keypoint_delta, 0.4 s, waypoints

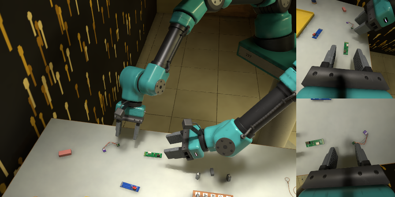R -93 744 668, -18 86 -49, -98 -10 17, 50. L 51 725 593, -90 41 14, 16 0 99, 50. Camera 793, -2 66 75, 100 3 0

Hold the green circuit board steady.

R466501517540500515540498467 L471509516499499499499499499
